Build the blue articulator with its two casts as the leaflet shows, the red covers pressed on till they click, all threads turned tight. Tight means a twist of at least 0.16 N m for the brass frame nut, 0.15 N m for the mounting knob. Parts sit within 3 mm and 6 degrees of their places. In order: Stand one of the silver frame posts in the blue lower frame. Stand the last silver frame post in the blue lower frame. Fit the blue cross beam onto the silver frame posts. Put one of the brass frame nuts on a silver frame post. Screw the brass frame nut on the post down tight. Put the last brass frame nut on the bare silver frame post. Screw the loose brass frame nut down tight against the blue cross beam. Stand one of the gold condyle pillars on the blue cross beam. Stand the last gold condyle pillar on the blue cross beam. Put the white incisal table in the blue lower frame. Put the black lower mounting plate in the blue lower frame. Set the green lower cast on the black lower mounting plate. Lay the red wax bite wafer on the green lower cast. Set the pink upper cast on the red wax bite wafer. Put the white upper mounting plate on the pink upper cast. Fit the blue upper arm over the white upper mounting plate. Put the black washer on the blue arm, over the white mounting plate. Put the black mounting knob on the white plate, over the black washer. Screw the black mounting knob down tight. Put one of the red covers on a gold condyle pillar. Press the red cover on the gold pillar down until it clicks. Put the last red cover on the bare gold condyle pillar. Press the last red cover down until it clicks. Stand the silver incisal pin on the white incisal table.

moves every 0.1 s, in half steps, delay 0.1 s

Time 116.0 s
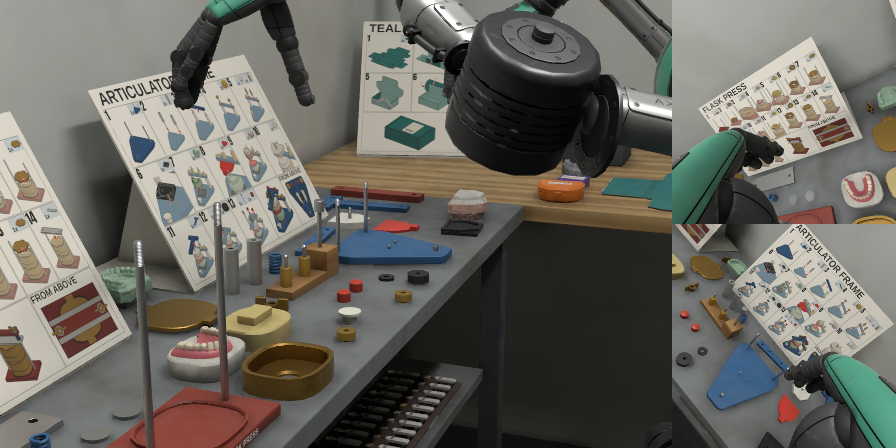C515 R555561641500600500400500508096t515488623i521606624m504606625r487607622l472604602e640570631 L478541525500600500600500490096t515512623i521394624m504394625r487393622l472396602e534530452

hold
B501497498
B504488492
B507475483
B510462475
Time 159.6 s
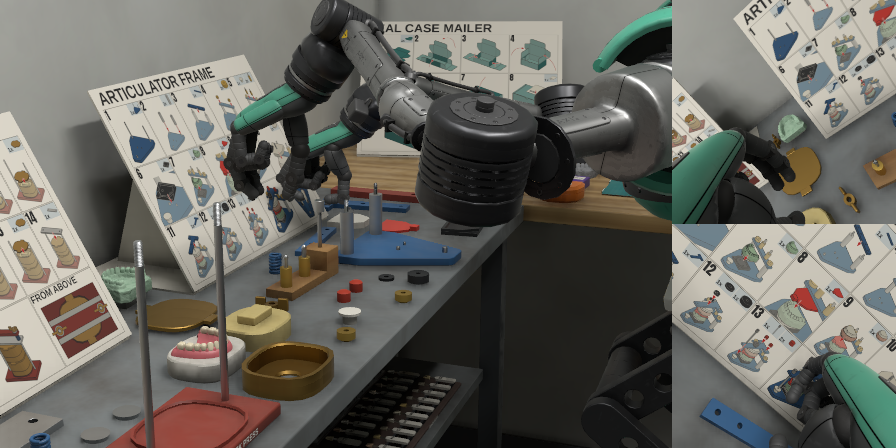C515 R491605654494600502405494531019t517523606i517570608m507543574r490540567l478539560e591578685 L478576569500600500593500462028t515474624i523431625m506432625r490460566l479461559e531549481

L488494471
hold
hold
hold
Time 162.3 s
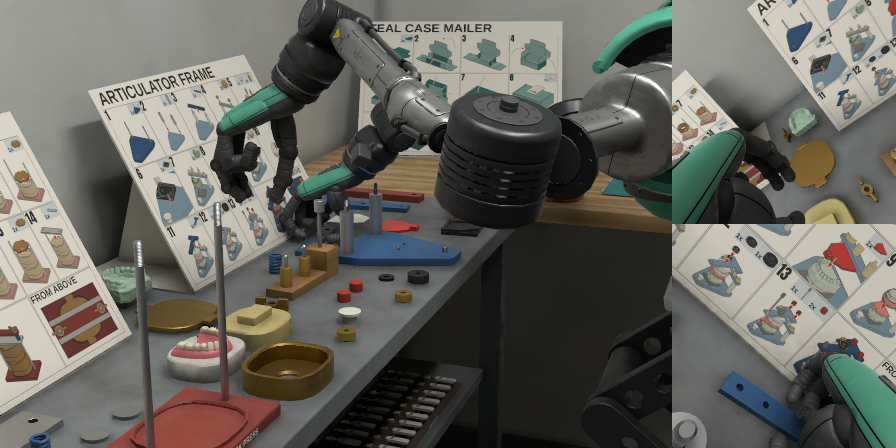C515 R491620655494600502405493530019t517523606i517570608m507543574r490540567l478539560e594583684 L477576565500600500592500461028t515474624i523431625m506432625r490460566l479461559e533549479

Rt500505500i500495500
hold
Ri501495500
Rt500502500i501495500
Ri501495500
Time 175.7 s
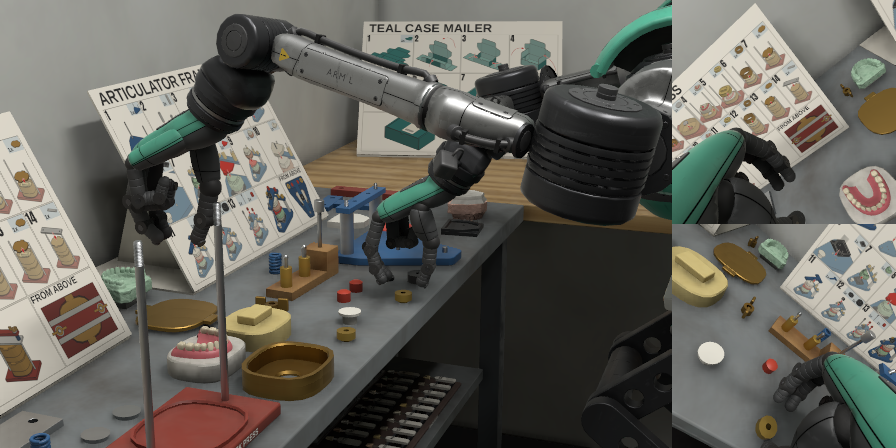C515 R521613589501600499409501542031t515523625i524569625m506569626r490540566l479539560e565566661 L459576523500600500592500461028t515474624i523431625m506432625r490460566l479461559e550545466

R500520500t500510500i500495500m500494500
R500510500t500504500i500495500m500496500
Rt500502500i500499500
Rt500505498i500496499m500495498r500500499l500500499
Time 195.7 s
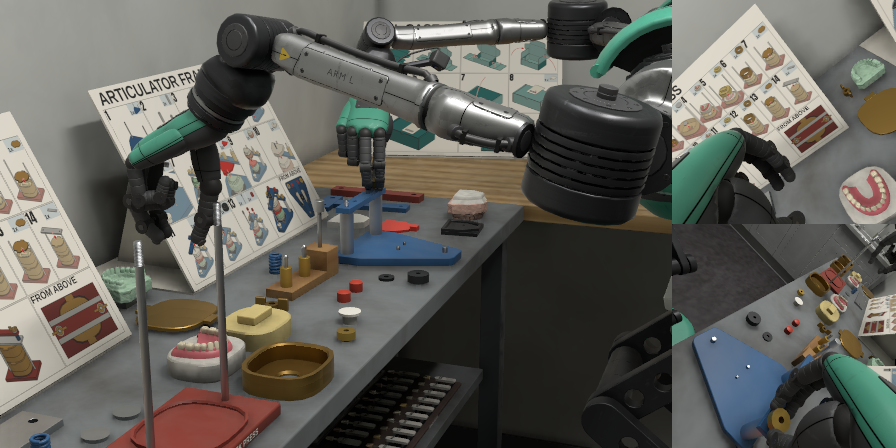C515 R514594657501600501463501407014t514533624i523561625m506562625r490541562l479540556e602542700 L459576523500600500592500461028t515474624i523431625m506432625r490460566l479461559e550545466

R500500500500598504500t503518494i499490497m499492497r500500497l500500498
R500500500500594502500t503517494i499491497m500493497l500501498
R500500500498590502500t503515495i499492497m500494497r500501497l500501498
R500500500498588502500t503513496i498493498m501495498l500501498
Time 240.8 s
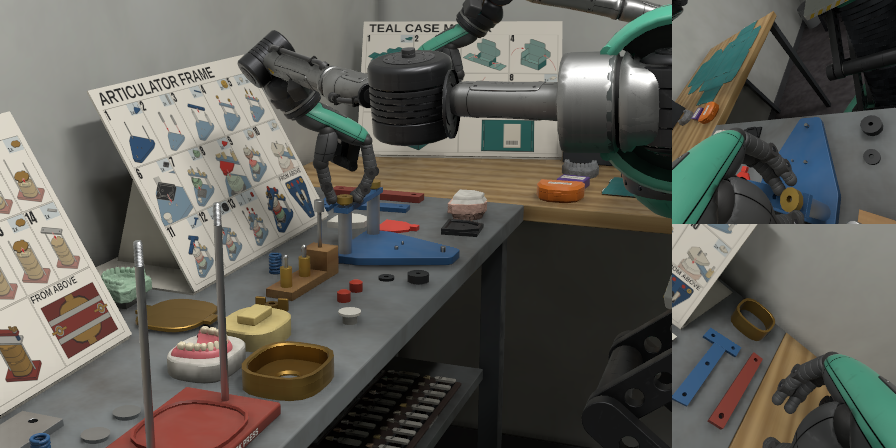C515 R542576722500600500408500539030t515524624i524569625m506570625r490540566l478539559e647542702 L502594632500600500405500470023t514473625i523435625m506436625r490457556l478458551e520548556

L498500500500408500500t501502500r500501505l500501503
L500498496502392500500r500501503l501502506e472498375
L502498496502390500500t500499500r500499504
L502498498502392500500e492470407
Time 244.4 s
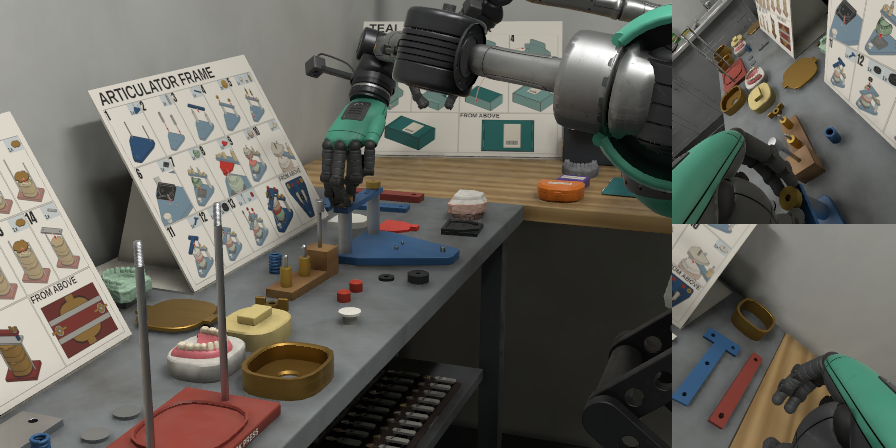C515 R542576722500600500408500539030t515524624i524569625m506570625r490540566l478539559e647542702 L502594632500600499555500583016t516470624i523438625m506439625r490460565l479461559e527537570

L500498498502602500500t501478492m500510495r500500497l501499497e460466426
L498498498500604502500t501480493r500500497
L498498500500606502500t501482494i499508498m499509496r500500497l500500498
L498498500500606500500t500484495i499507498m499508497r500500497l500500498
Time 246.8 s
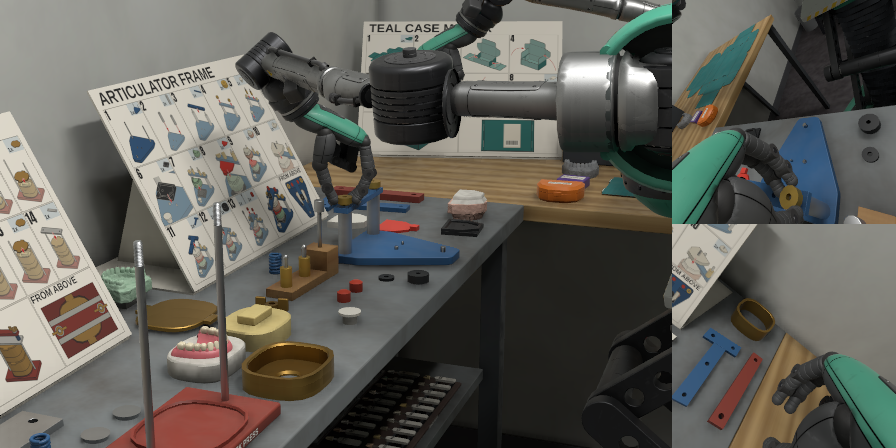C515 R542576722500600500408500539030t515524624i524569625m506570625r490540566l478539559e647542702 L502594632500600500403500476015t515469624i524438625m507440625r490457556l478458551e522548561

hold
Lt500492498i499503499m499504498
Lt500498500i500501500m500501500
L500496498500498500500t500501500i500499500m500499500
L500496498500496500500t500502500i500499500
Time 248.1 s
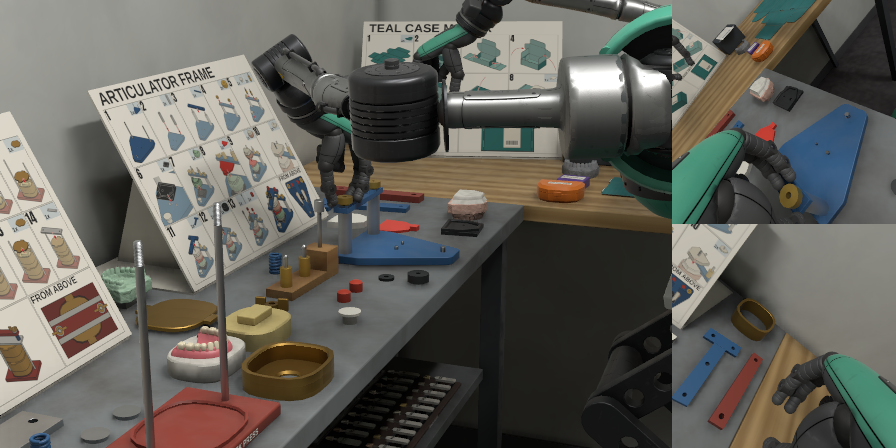C515 R542576722500600500408500539030t515524624i524569625m506570625r490540566l478539559e647542702 L502594632499600499448498414029t515475624i524431625m506431626r490459562l479461556e514547535

L504498500502400500500r500500502
L504498500502406500500r500500502l500500502
L502498500504408500500r500500502l500500502
L500498500502410500500
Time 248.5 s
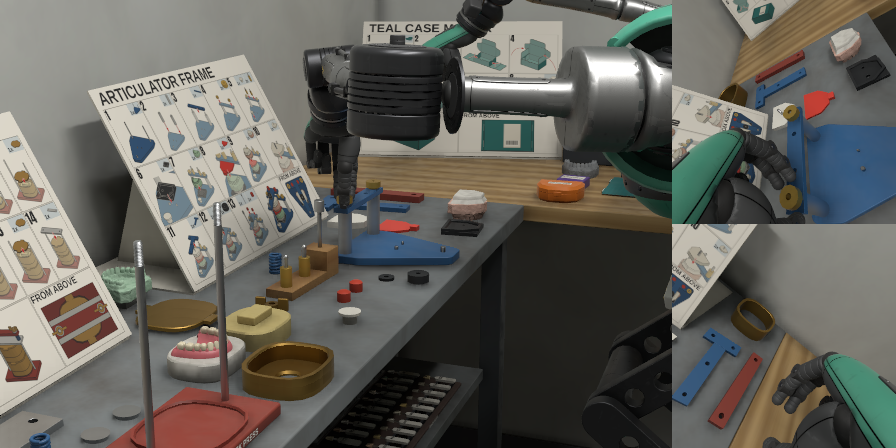C515 R542576722500600500408500539030t515524624i524569625m506570625r490540566l478539559e647542702 L502594632499600499515499401029t515475624i524431625m506431626r490459565l478461558e514538524

L502498500502408500500r500501501
L502500502502404500500r500501501
L500500502500396500500
L498498502500392500500e508482577
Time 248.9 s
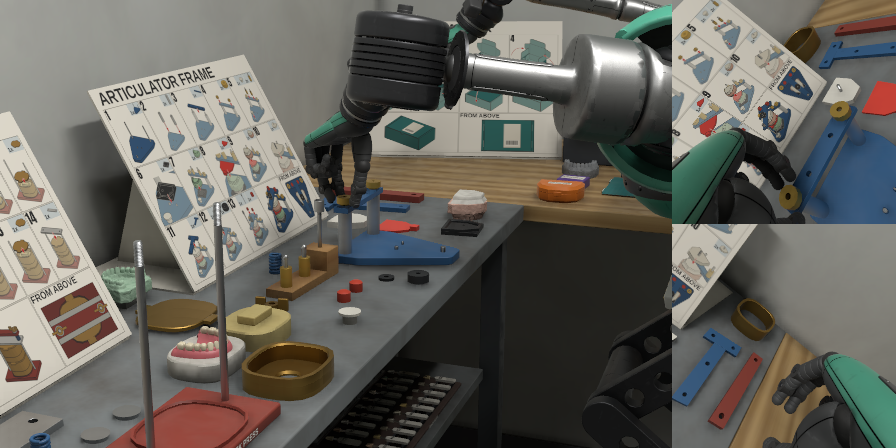C515 R542576722500600500408500539030t515524624i524569625m506570625r490540566l478539559e647542702 L502594632500600500574500433029t515475624i524431625m506431626r490460566l478461559e515533530

L500498502500388500500
L500500500498388500500
L502502500498388500500e524504600
L502500500498388500500
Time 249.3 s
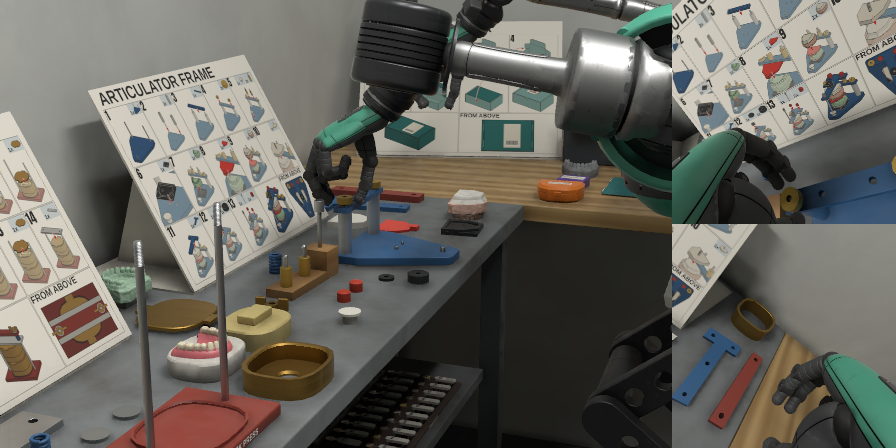C515 R542576722500600500408500539030t515524624i524569625m506570625r490540566l478539559e647542702 L502594632500600501600500506029t515475624i524431625m506431626r490460566l478461559e518532548

L502498500498388500500
L502500500496388498500
L502500500496388498500
L504502498498394498500e551506585
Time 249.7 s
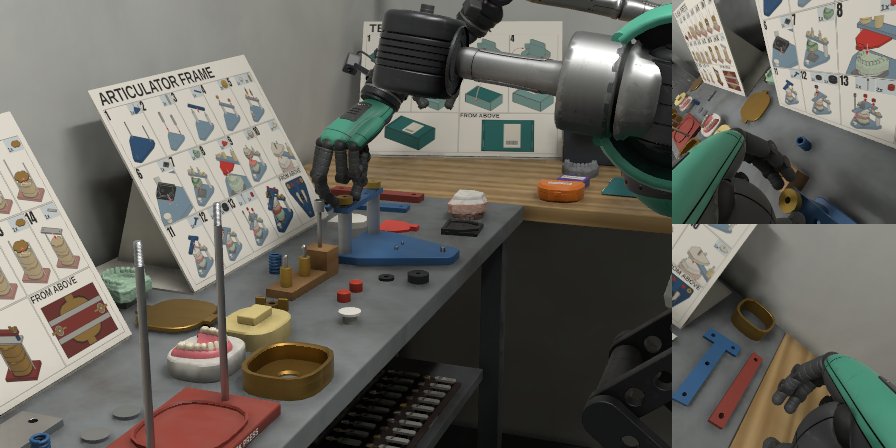C515 R542576722500600500408500539030t515524624i524569625m506570625r490540566l478539559e648542702 L501594632500600500565500576029t515475624i524431625m506431626r490460566l478461559e525538567

L504502498498418500500e549482562
L500496500500446500500
L502496500500474500500e518496520
hold
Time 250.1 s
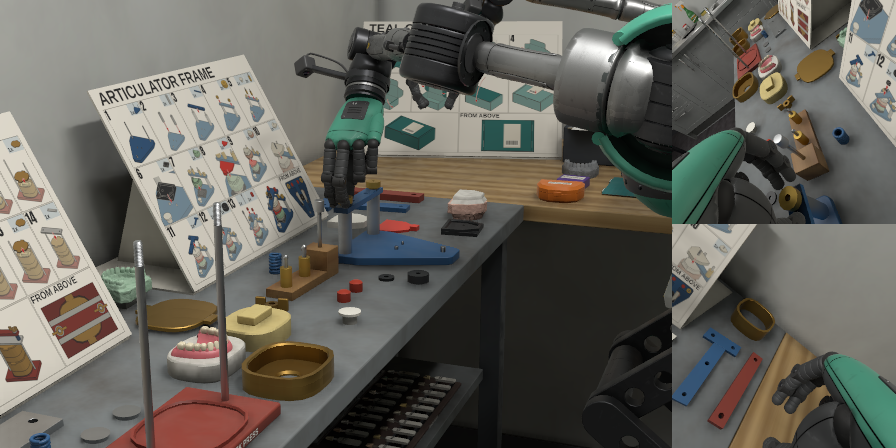C515 R542576722500600500408500539030t515524624i524569625m506570625r490540566l478539559e647542702 L502594632500600500527500596029t515475624i524431625m506431626r490460566l478461559e533536577

hold
hold
L498500500t500497500i500502500m500504500
Lt500495500i500504500m500506500
L500500498500502498500i500504500
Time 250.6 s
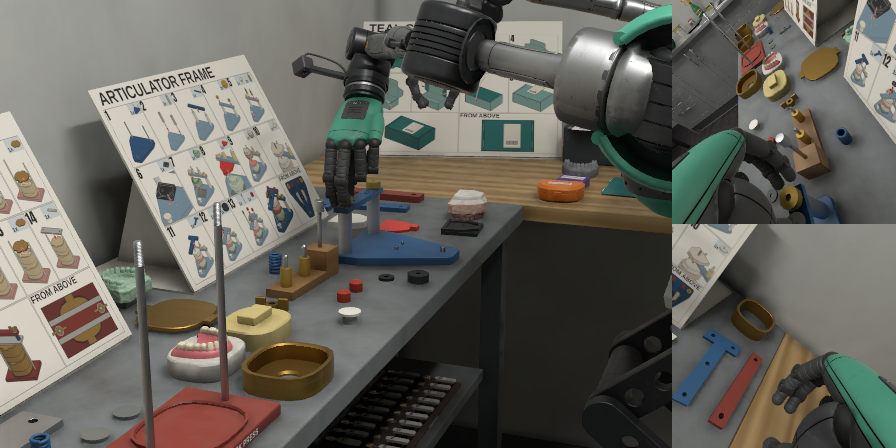C515 R542576722500600500408500539030t515524624i524569625m506570625r490540566l478539559e647542702 L502594632499600500527500596027t515474624i524432625m506433626r490460566l478461559e533536577

L500500498500504500500t500496500i500505500m500505499
L500498500500506500500t500499500i500505500
L500498500500508500500t501493498i499502499m500504498r500500499
L500500498500522500500t501484495i499505498m499507497r500500497l501500498e483506483
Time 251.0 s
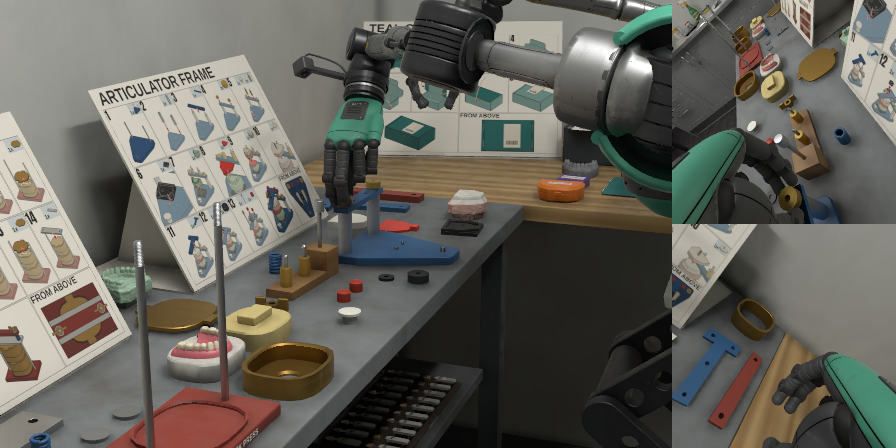C515 R542576722500600500408500539030t515524624i524569625m506570625r490540566l478539559e647542702 L502594632500600500530500595018t515471625i524438625m506438625r490460566l478461559e532536576

L500500498500540500500t502477491i498508496m499511495e473512468
L498500498500566500500t501479492r500500497l501500497e462508451
L498498498502590500500t501478492i499509497m500511496r500500497
L498498498502604500500m500511495r500500497l500500498e458464422
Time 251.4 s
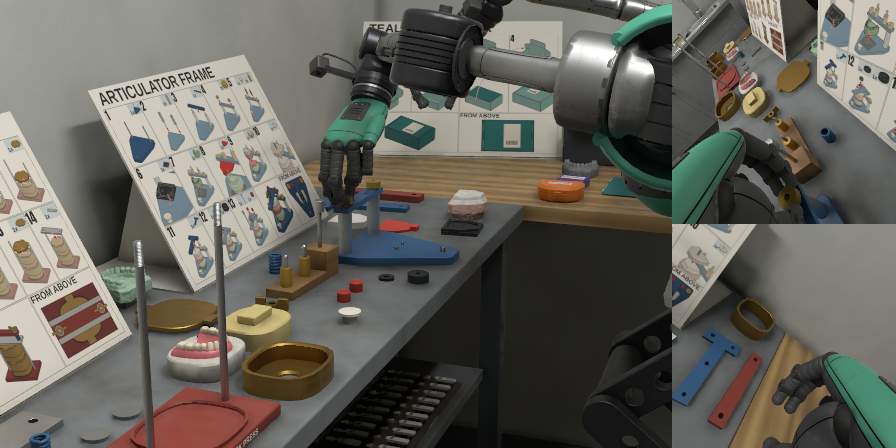C515 R542576722500600500408500539030t515524624i524569625m506570625r490540566l478539559e648542702 L502594632500600500562500579014t516468623i523439624m506439624r490460563l479461557e525536567

L498498496500608502500t501478492m500512495r500500497l500500498
L498498496500608502500t500478492m499511495r500500497l500499498
L498498498500606500500t500480493i499506498m499510496l500499498
L498498498500606500500t499481494m500509497r500499498l500499498
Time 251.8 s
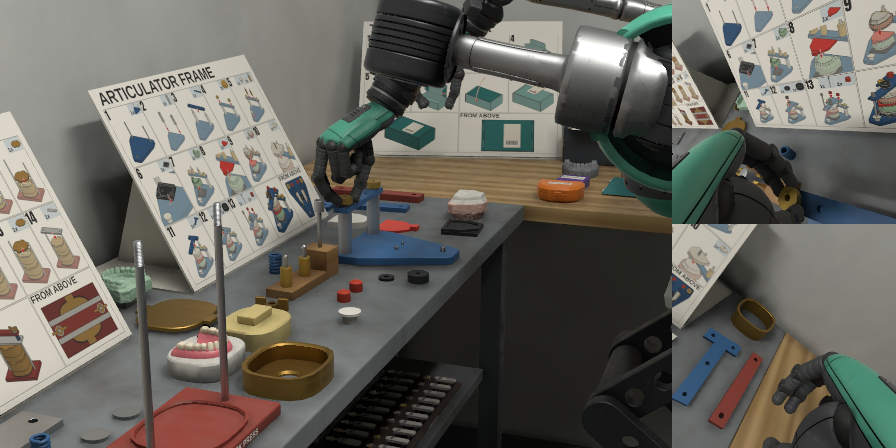C515 R542576722500600500408500539030t515524624i524569625m506570625r490540566l478539559e648542702 L502594632500600500599500514014t516469624i523440624m506440625r490460559l479460554e518531549

L498498496500608500500t499482494i499505499m500508497r500499498l500499498
L498498498500608500500t498483495l500499498e484510404
L498500498502606500500t498484495i499505499m500507497r499499499
L496500498502602500500t498486496m500507497l500499499e496512433
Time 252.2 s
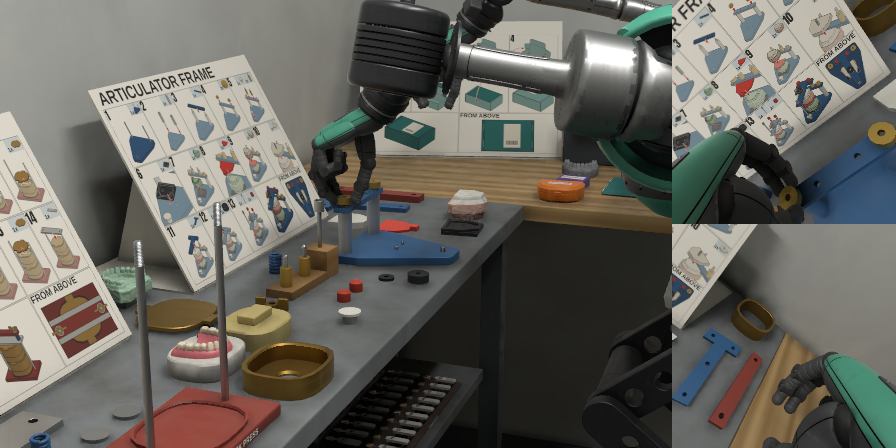C515 R542576722500600500408500539030t515524624i524569625m506570625r490540566l478539559e647542702 L502594632500600499581499442015t516469624i523439625m506439625r490459557l478459552e515533531

L496500498502598500500t498488496i499504499m500506497r499499499
L496498500502592500500i499503499r500498499
L496498500502590498500t498489497
L496498500500590500500
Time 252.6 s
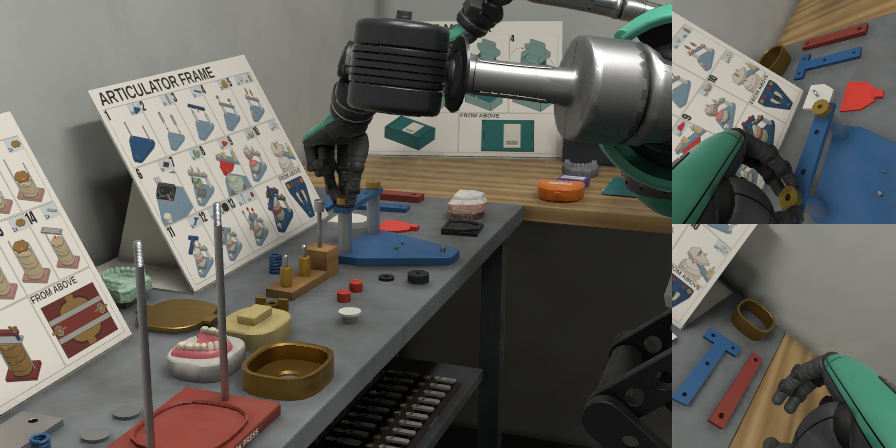C515 R542576722500600500408500539030t515524624i524569625m506570625r490540566l478539559e648542702 L502594632499600499526499403016t516469624i523438625m506439625r490458556l478458551e515538524

L496498500500594500500t498487496i500505498e498564526
L498500500500598498500i500506498
L500500500500602496500t499487496i499508497m500507497
L500498502500606498500m500508497
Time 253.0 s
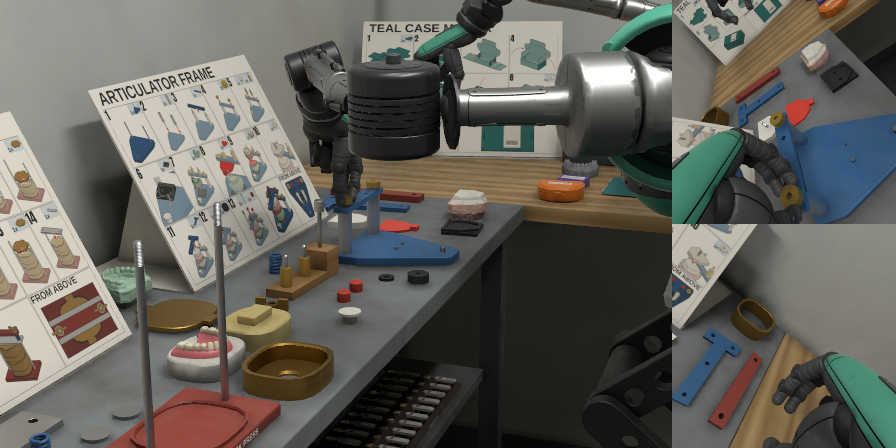C515 R542576722500600500408500539030t515524624i524569625m506570625r490540566l478539559e648542702 L502594632499600499459499409014t515467624i524437625m506439625r490457556l478458551e514549534

L500500500500608498500
L500498500500602498500e530484617
L502498500500580498500
L500498500500552500500
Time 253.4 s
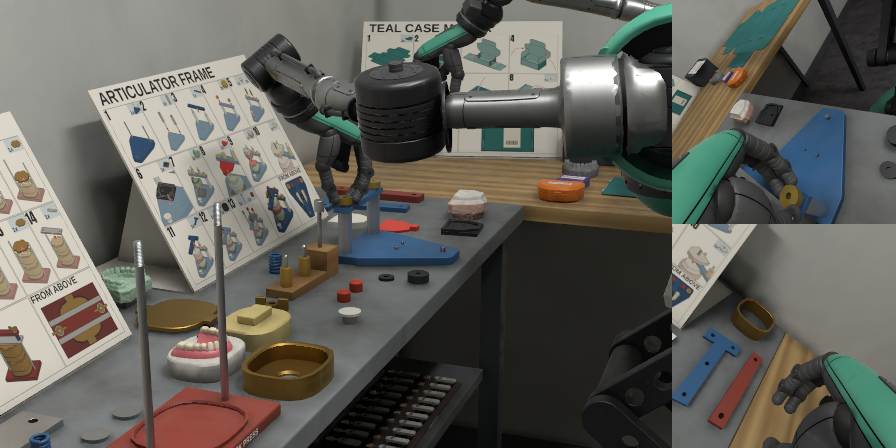C515 R542576722500600500408500539030t515524624i524569625m506570625r490540566l478539559e647542702 L502594632500600500409500459014t514467624i524437625m507439625r490457556l478458551e519548556

L500498498500526500500
Lt500492498i499506499m499506498
hold
Lt501491498
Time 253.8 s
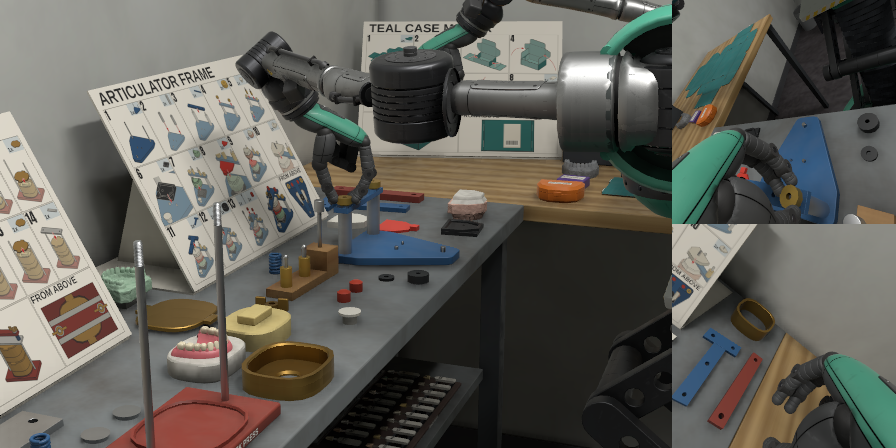C515 R542576722500600500408500539030t515524624i524569625m506570625r490540566l478539559e647542702 L502594632500600500403500475015t513468624i523438625m506439625r490457556l478458551e521547560

L500498500t501493498i500504499m500505498
Lt500498499i500501499m500501499
Lt500501500i500499500m500499500
L500498498500498500500t500501500i500498500m500498500
L500498498500496500500t500502500i500498500m500498500
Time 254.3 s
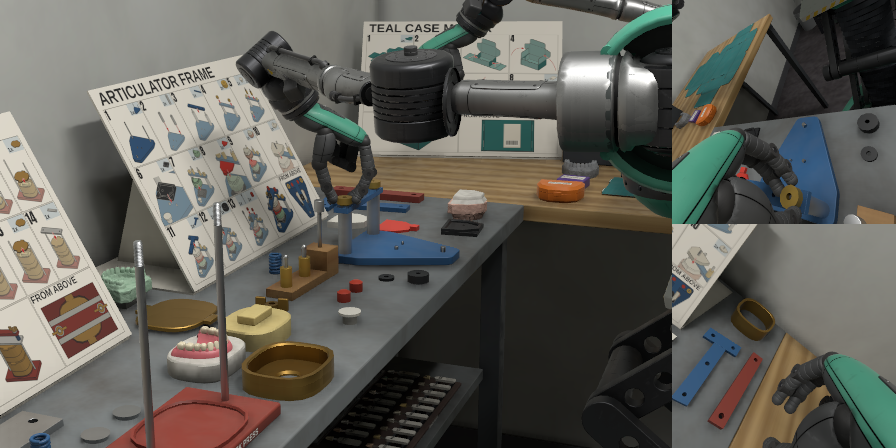C515 R542576722500600500408500539030t515524624i524569625m506570625r490540566l478539559e647542702 L502594632500600500403500475017t514469624i524436625m506438625r490457556l478458551e521547560

L500498500500492500500t500502500i500498500m500498500
L500498500500478500500t500505500i500496500m500494500r500501502l500501501
L500500500500444502500t501504500i500497500r500502504l501502503e472504421
L500500498500410502500r500501503l501502506
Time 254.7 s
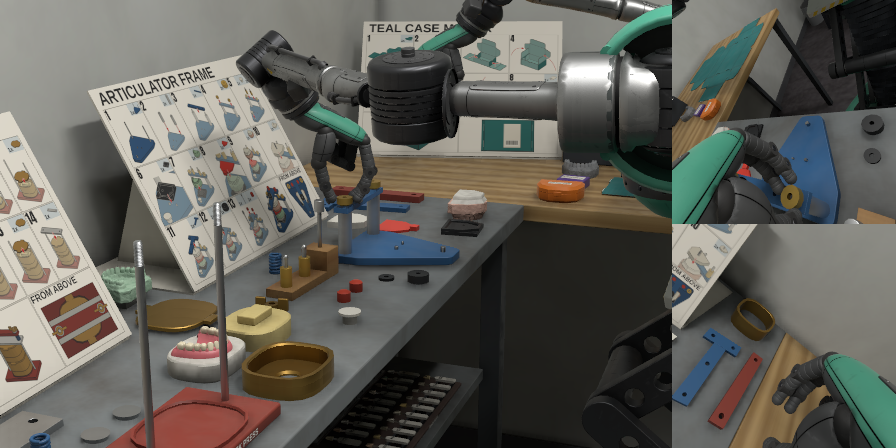C515 R542576722500600500408500539030t515524624i524569625m506570625r490540566l478539559e647542702 L502594632500600500407500463025t514473624i524433625m506433625r490458557l478458551e518548553

L500498496502392500500i500499500r500501506l500501504
L502498498502388498500t501501500e481488386
L502498500502392498500r500500504l500500502
L502498500502398500500r500500502
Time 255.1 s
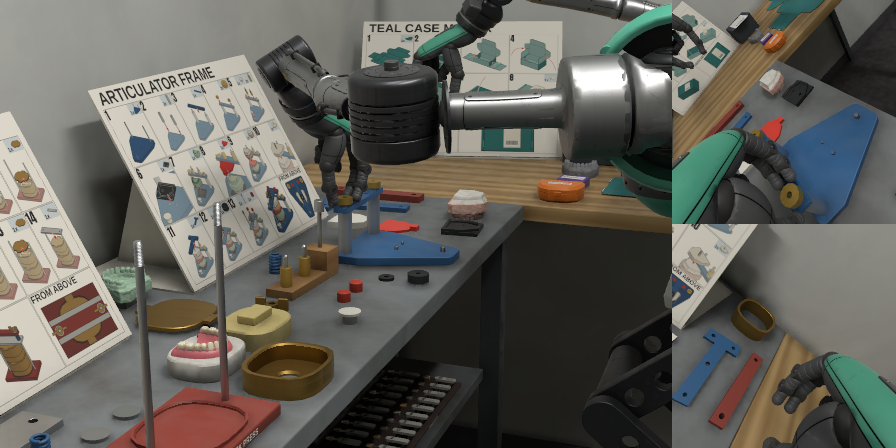C515 R542576722500600500408500539030t515524624i524569625m506570625r490540566l478539559e648542702 L502594632500600499457499409029t515475624i524431625m506431626r490459563l478460556e514546531

L502498500504404500500r500500502e502448450
L502498500504408500500l500500502
L502498500502410500500
L502500500500408500500r500501501e502472518
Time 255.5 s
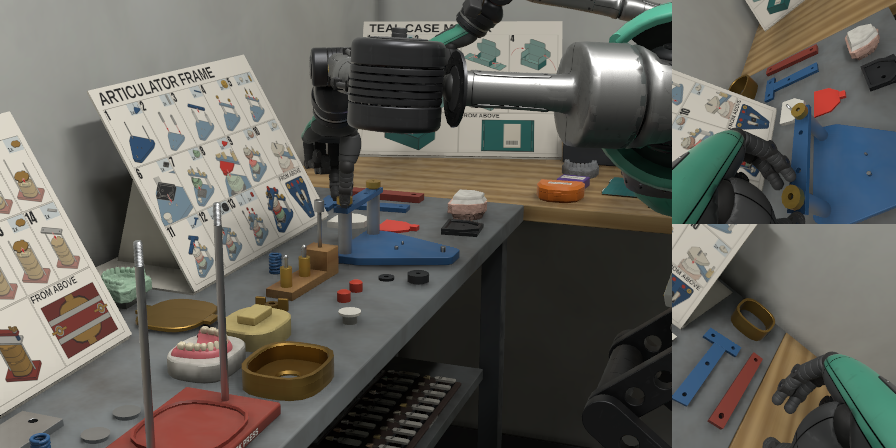C515 R542576722500600500408500539030t515524624i524569625m506570625r490540566l478539559e648542702 L502594632500600500524500403029t515475624i524431625m506431626r490459565l478460558e515535524

L502500502500402500500l501501501
L500500502500396500500
L500498502500392500500e508480577
L500498502500388500500
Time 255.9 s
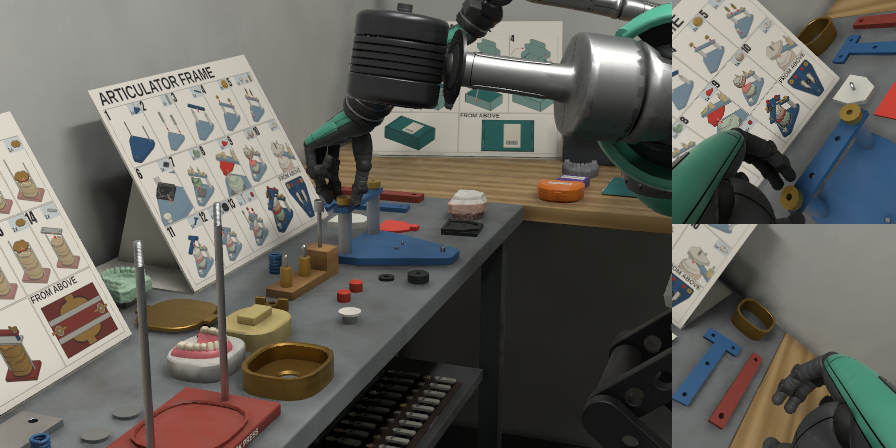C515 R542576722500600500408500539030t515524624i524569625m506570625r490540566l478539559e647542702 L502594632501600500581500442029t515475624i524431625m506431626r490460566l479461560e515532534

L500498500498388502500
L500500500498388500500e524506600
L502500500498388500500
L502498500496388500500
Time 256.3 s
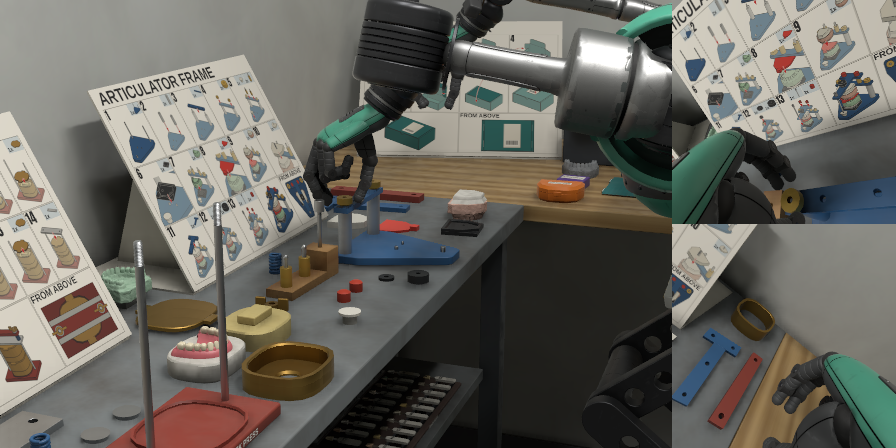C515 R542576722500600500408500539030t515524624i524569625m506570625r490540566l478539559e647542702 L501594632500600501600500508029t515475624i524431625m506431626r490460566l479461560e518532549

L504500500496388498500
L504502500498388498500e545532586
L504502498498396498500e551504581
L502500498498422500500e547486564
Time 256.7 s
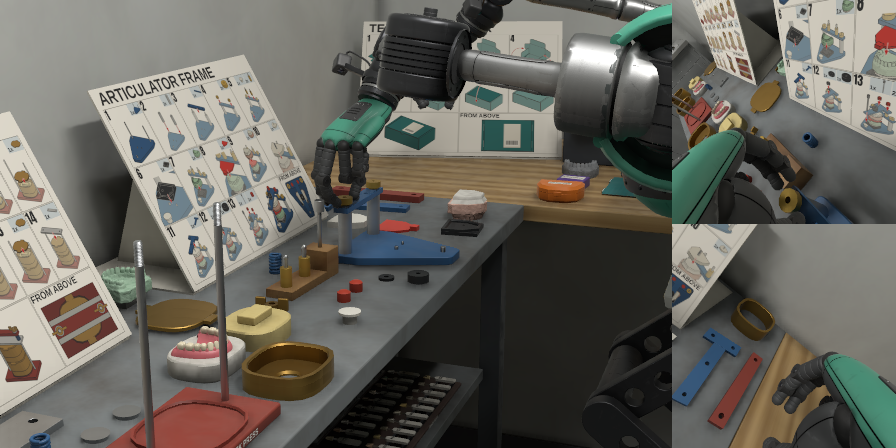C515 R542576722500600500408500539030t515524624i524569625m506570625r490540566l478539559e647542702 L502594632500600501556500583029t515475624i524431625m506431626r490460566l479461560e528538571

L502496500500450500500e535484543
L502498500500476500500
hold
hold
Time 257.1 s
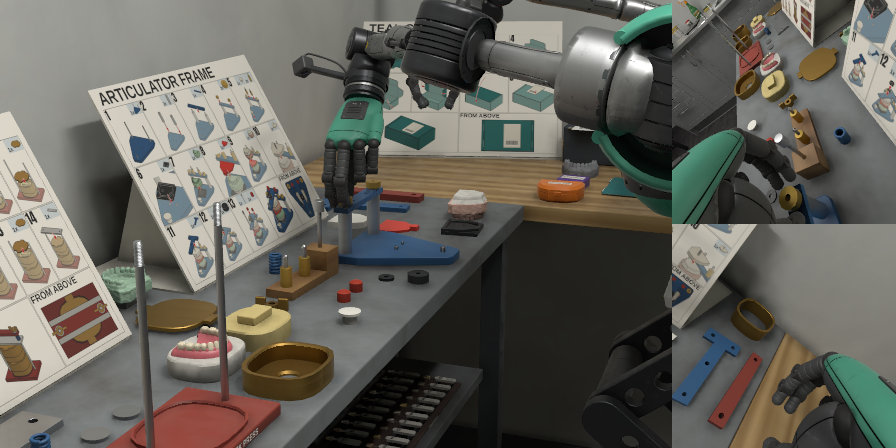C515 R542576722500600500408500539030t515524624i524569625m506570625r490540566l478539559e648542702 L502594632499600500527500596029t515475624i524431625m506431626r490460566l479461560e533536577

hold
Lt500498500i500503500m500504500
Lt500496500i500504500m500505500
L500500498500502498500i500504500m500505500
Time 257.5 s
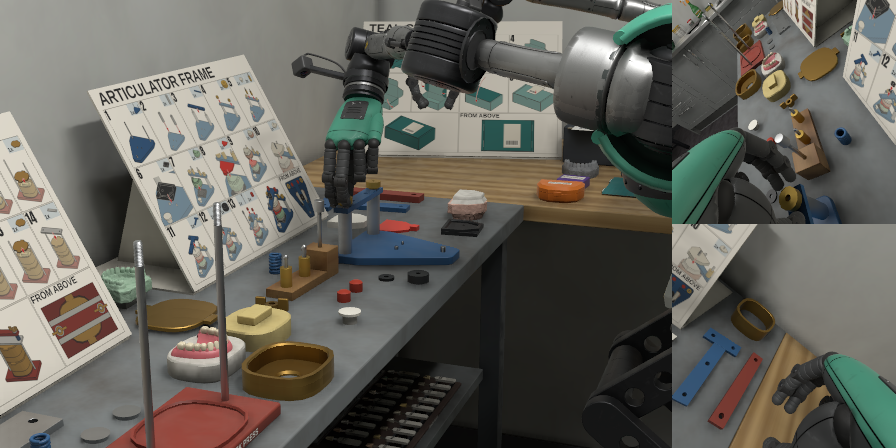C515 R542576722500600500408500539030t515524624i524569625m506570625r490540566l478539559e648542702 L502594632499600500527500596025t515473624i524434625m506434626r490460566l479461560e533536577

Lt500497500i500505500m500505499
L500500500500504500500t500497500i500504500
L500498500500510500500t500497500m500503500
L500498500500522500500t500496499m500502499e484508479
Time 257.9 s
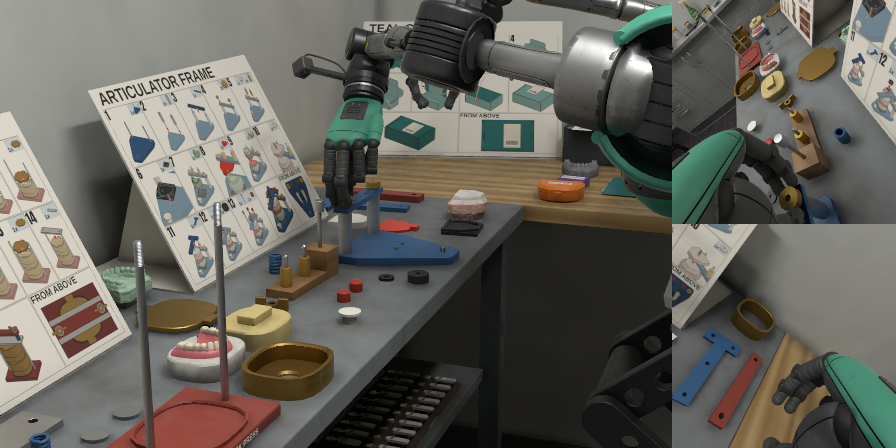C515 R542576722500600500408500539030t515524624i524569625m506570625r490540566l478539559e648542702 L502594632500600500531500595018t515471624i524438625m506438625r490460566l479461560e532535576

L500500498500540500500t501486496i499506498m500507497r500500497l500500498e472510470
L498502498500568500500t502476491i498511496m500512494l501500497e460508448
L498498500502592502500t501479493i498510497m500510496r500500497
L500498498502602502500m500510496r500500497l501499497e460466424
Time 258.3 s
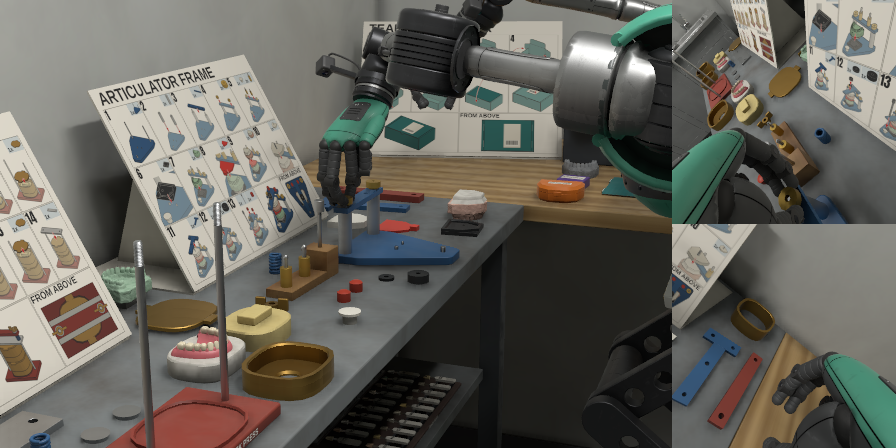C515 R542576722500600500408500539030t515524624i524569625m506570625r490540566l478539559e647542702 L502594632500600500569500572014t516469624i524440625m506439624r490460563l479461557e525536566

L500498498500606500500r500500497
L500500498500606500500t501482494i499507498m499509497r500500497l500500498
L498500498500606500500t500484495i499506498m499508497r500500497l500500498
L498498498500606500500t500486495i499505498m499507497l500500498
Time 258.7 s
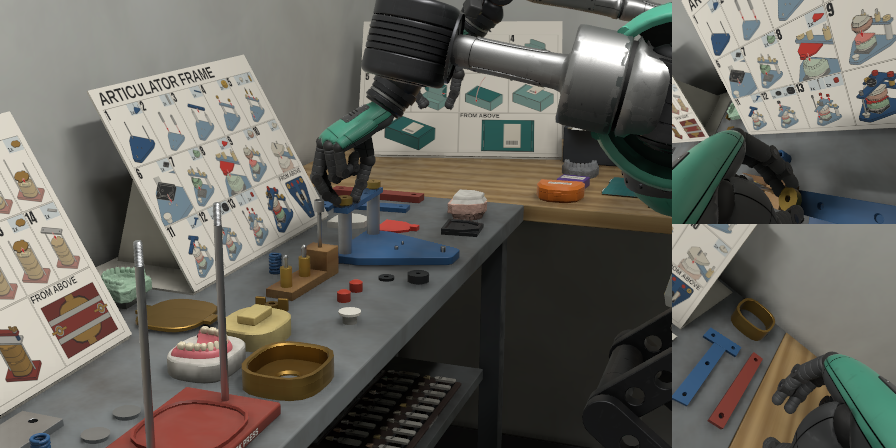C515 R542576722500600500408500539030t515524624i524569625m506570625r490540566l478539559e648542702 L502594632500600500600500504014t516469624i524440625m506440625r490460560l479461554e518531549

L498500498500606500500t499487496i499504498m500506497r500499497l500499498
L498500498502606500500t498488497m500505498l500499498e485506410
L498498498502604500500
L496498498502600498500t498487496m500506498r499499499l500499499
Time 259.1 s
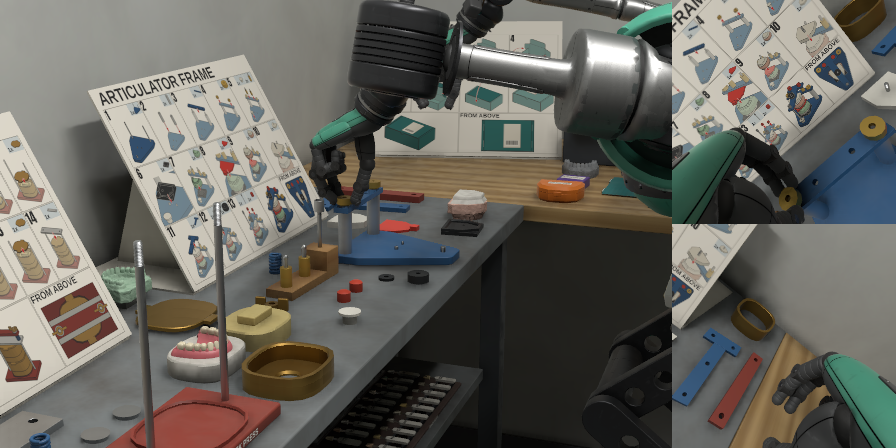C515 R542576722500600500408500539030t515524624i524569625m506570625r490540566l478539559e648542702 L502594632500600499581500441015t516469624i523440625m506439625r490460557l479459552e516532535

L496500498500596498500l500499499
L496498498502592500500r500499499
L496498500502590500500t498488496r500498499
L496498500500590498500
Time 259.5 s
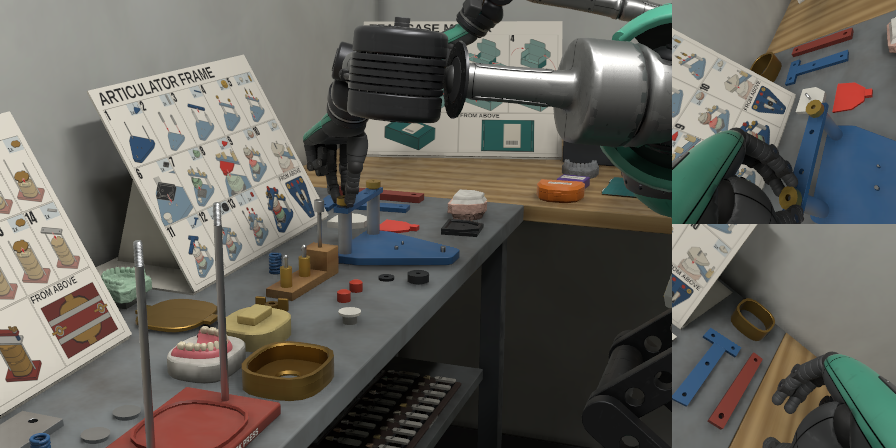C515 R542576722500600500408500539030t515524624i524569625m506570625r490540566l478539559e648542702 L502594632499600499517499401015t516469624i524439625m506439625r490458556l478458551e515539524

L496498502500592498500e497560530
L496500502500596498500
L496500500500600496500
L496498502500604496500
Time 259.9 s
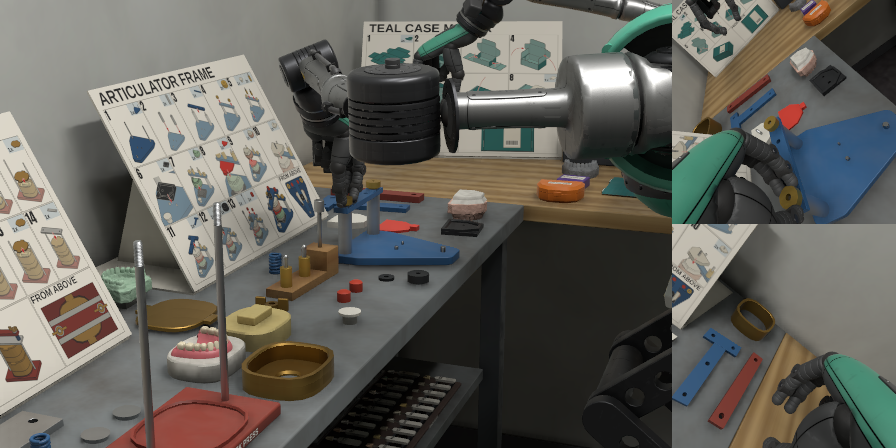C515 R542576722500600500408500539030t515524624i524569625m506570625r490540566l478539559e648542702 L502594632499600499451499413015t516469624i524438625m506439625r490457556l478458551e514549534

L496498502500606498500t498487496i499507498m499508496
L498498502500602498500i499508498e530484621
L500498502498580498500t498487496m500509496
L500498502498554498500
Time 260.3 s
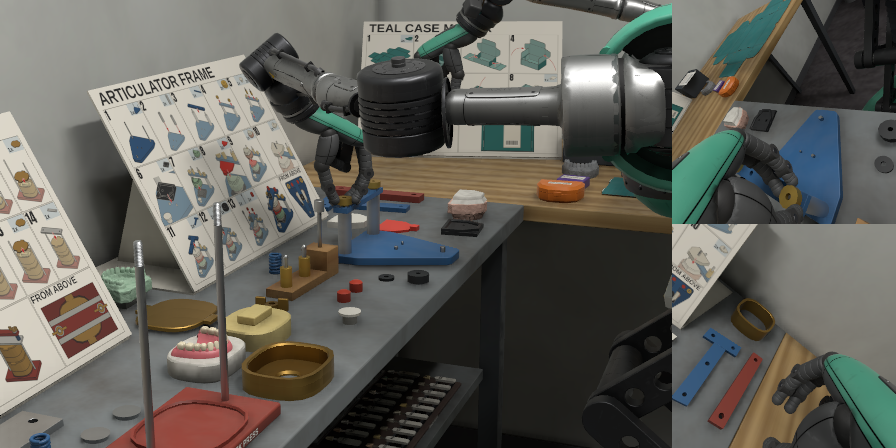C515 R542576722500600500408500539030t515524624i524569625m506570625r490540566l478539559e647542702 L502594632500600501407500464015t516468624i524438625m506439625r490457556l478458551e519548555

L500498500498526500500
hold
L500498500
L500498500500500498500
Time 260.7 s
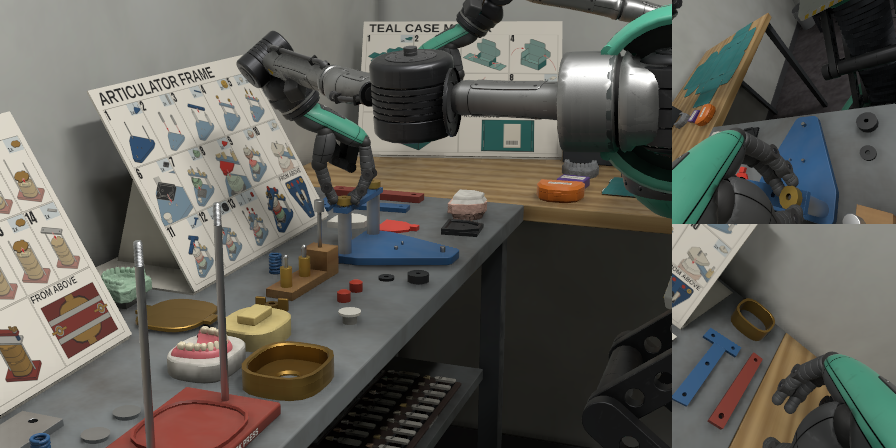C515 R542576722500600500408500539030t515524624i524569625m506570625r490540566l478539559e647542702 L502594632499600500403499475015t516468624i524439625m507439625r490457556l478458551e521547560

Lt498488497i499506498m499508497
Lt498489497
Lt498492498i499504499m500505498
L500498502498498500500t500498499i500501499m500502499
L500496502498496500500t500501500i500499500m501500500
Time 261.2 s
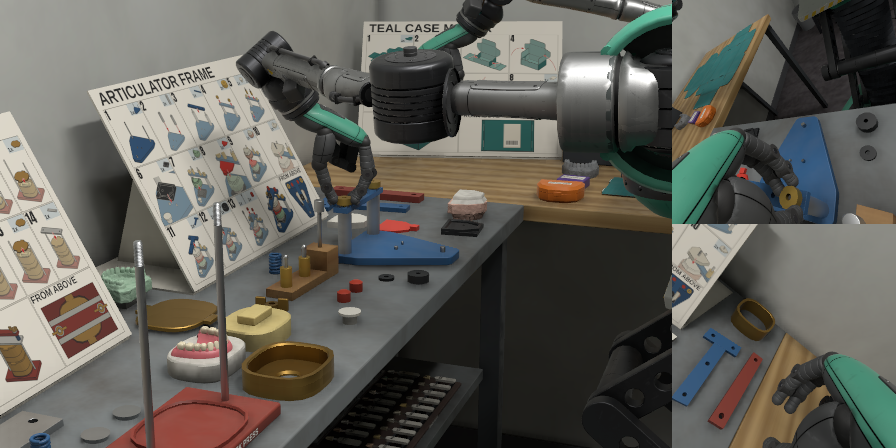C515 R542576722500600500408500539030t515524624i524569625m506570625r490540566l478539559e647542702 L502594632500600500403500476016t516469624i524438625m506438625r490457556l478458551e521547561

Lt500501500i500499500m500499500
L500498500500496500500t500502500i500498500m500498500
L502500498500492500500t500502500i500498500m500498500
L502500498500478498500t500505500i500495500m500495500r500501502l500501501
